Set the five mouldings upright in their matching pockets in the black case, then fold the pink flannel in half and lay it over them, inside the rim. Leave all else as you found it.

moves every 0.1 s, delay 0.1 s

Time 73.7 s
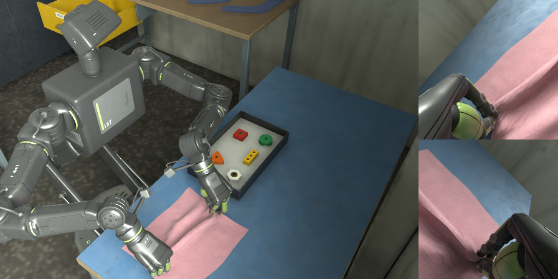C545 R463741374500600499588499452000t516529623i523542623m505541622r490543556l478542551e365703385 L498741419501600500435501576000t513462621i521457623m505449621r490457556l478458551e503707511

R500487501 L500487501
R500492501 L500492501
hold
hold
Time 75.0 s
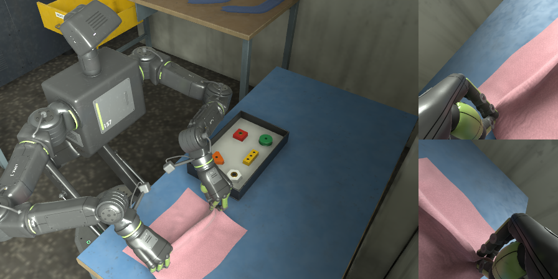C545 R463736374500600500588499452000t516529623i523542623m505541622r490543556l478542551e366702385 L498737419501600500435500576000t513462621i521457623m505449621r490457556l478458551e502705511

R500462500 L500462501e498476495
R500458502500499500500e506492500 L500457501e497475495
R500458502 L500459502
R501459502e513485500 L501458502500499500500
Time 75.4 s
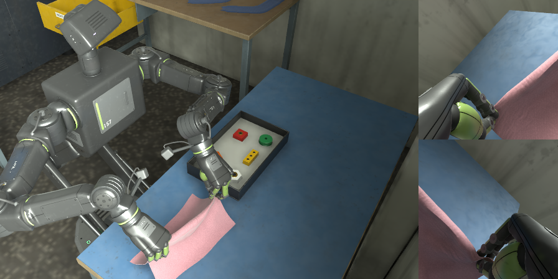C545 R463721374501600500588499453000t516529623i523542623m505541622r490543556l478542551e369697385 L498721419501600500434500575000t513462621i521457623m505449621r490457556l478458551e502696509

R503458504e513481501 L503459504
R509460509 L508460509
R515465515500499500500 L514465516500499500500
R525473522 L524473524
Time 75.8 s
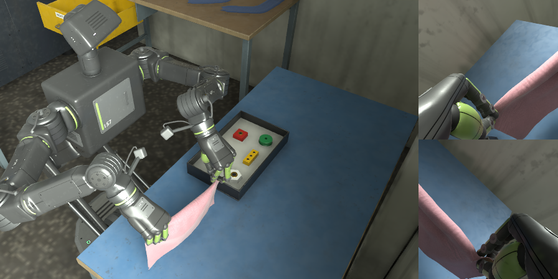C545 R466702376501600500588499453000t516529623i523542623m505541622r490543556l478542551e378688386 L501702421501600500434500575000t513462621i521457623m505449621r490457556l478458551e500684509

R533483529 L532483531
R538491533 L537491535500499500500e517499531
R539497534 L538497537
R539499534500499500500 L537499537500499500500
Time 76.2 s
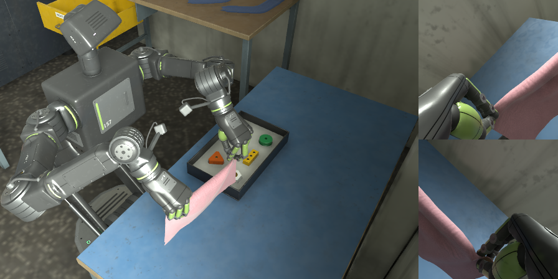C545 R479696387500600500589500454000t516529623i523542623m505541622r490543556l478542551e390684388 L513696432501600500433500574000t513462621i521457623m505449621r490457556l478458551e506683518

R539499534 L537500537
R539500535 L538500537
R539500535 L538500537500499500500
R539500535500499499500 L538500537
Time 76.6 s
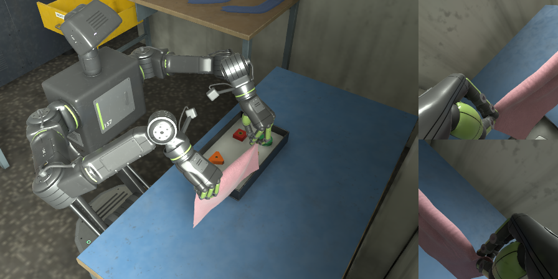C545 R496696401500600500589500455000t516529623i523542623m505541622r490543556l478542551e407680395 L530696448500600500432500573000t513462621i521457623m505449621r490457556l478458551e512687532

R539500535 L538500537e506502527
R537501533 L537501536501499500500e504500525
R535502532 L535502535
R532506529 L531506532
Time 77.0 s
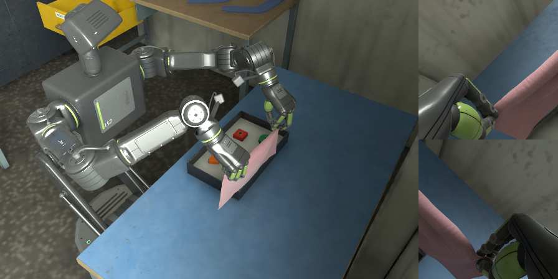C545 R514697417500600500590500455000t516529623i523542623m505541622r490543556l478542551e423678406 L547697464500600500431500572000t513462621i521457623m505449621r490457556l478458551e514688545

R529508527 L527508529
R526511526500499500500 L525511527
R522514525 L522514527
R513518525499500499500 L513517527499500499500
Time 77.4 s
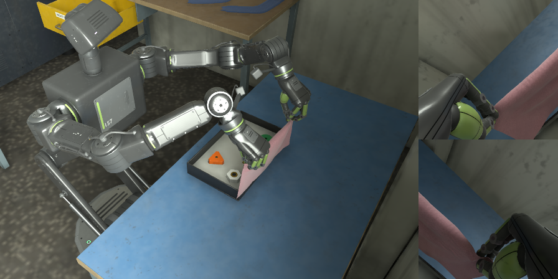C545 R528701429500600500590500456000t516529623i523542623m505541622r490543556l478542551e435677420 L561701477500600500431500572000t513462621i521457623m505449621r490457556l478458551e515691553

R501519526498500497500 L500518527499500498500
R487517524498500496500 L486516524498500496500
R477515520497500495500 L477515520497500496500
R473515517497500495500 L473515518497500496500
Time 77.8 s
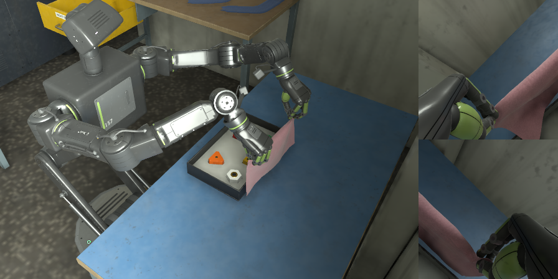C545 R530709440503600498590496456000t516529623i523542623m505541622r490543556l478542551e437681421 L563709489503600498431504572000t513462621i521457623m505449621r490457556l478458551e514698567

R474516517498500496500 L473515517497500496500
R475515518497500495500e493510489 L475515517496500495500e486507538
R475515518495500494500e494510491 L476516517495500494500
R475515517495500493500 L475516518495500493500
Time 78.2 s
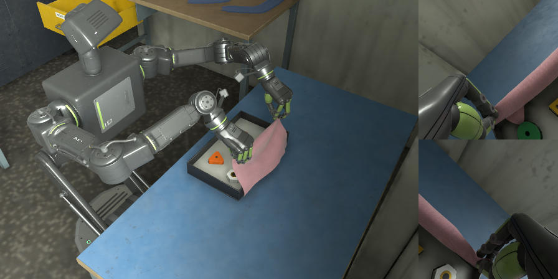C545 R519716448511599493589487456000t516529623i523542623m505541622r490543556l478542551e432685414 L552716496511599493431513571000t513462621i521457623m505449621r490457556l478458551e509703584

R476515517494500492500 L475515517494501492500
R476516516494500492500 L475515517494501492500
R475517517494500492500 L475516517494500492500
R475516517494500492500 L475516516494500492500
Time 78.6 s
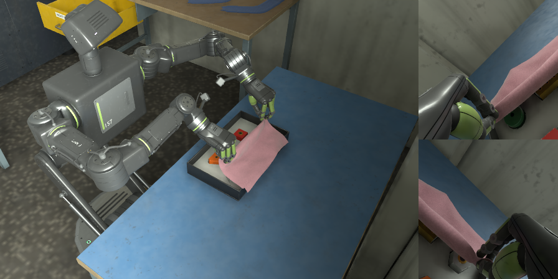C545 R509724455523596484586472458000t516529623i523542623m505541622r490543556l478542551e431688411 L542723504523596484434527570000t513462621i521457623m505449621r490457556l478458551e499704601

R476515517494500493500 L476515516495500493500
R480513514496500495500e506502506 L479513514496500494500
R485510510498500497500e505494507 L483510510497501496500
R491506505499500498500e503491505 L490505505
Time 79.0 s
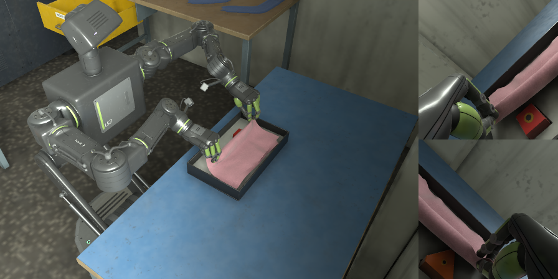C545 R500730462533591476583460461000t516529623i523542623m505541622r490543556l478542551e432690412 L533730511533591477437540567000t513462621i521457623m505449621r490457556l478458551e488699614

Re502495504
hold
R500499499500500501500
hold
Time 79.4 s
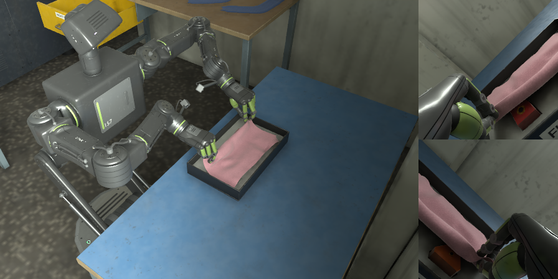C545 R498732463535590475582458461000t516529623i523542623m505541622r490543556l478542551e433687414 L530732512534591475439542567000t513462621i521457623m505449621r490457556l478458551e485697616

hold
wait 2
R498499499
R498499498 L498498499
R498499498
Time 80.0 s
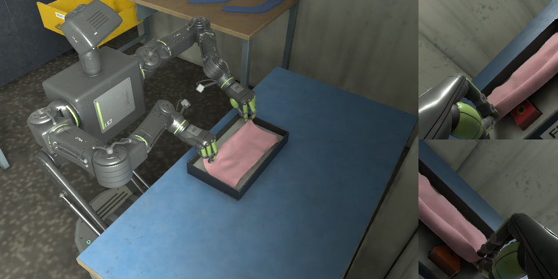C545 R498732463534591475582458461000t516529623i523542623m505541622r490543556l478542551e433687414 L530732512534591475438542567000t513462621i521457623m505449621r490457556l478458551e485697616

hold
L499499499
hold
R498499500 L497499501
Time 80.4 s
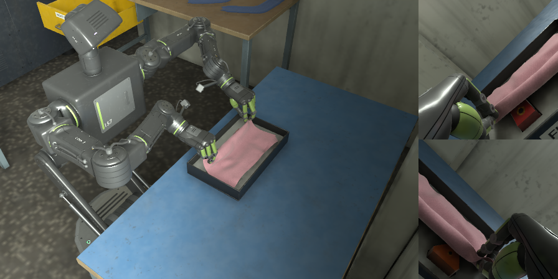C545 R498732463534591475582458461000t516529623i523542623m505541622r490543556l478542551e433687413 L530732512534591475439542567000t513462621i521457623m505449621r490457556l478458551e485697616

R497499501 L493499504
R497499501 L492499504
hold
L498499500
